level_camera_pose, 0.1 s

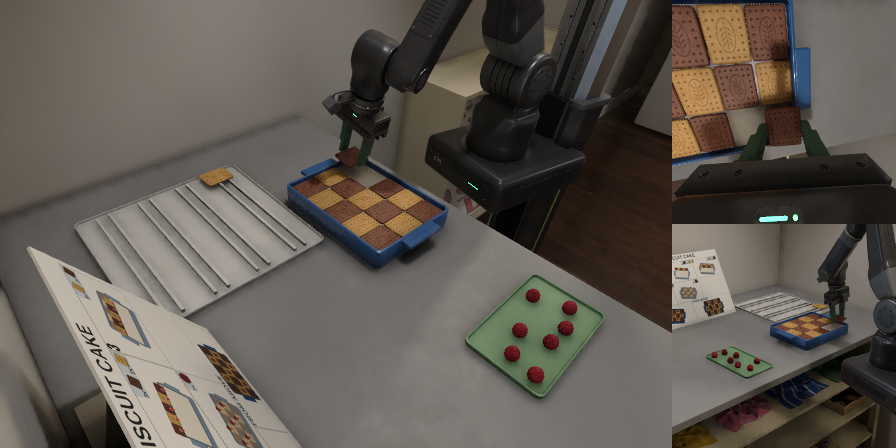R 57 494 836, -12 98 15, -65 -19 73, 47. Base. Camera 1419, 3 64 77, 100 -4 0
R514624459488598515435481573047 B500500500

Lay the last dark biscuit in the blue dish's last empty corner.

R515624459488598515435481573045
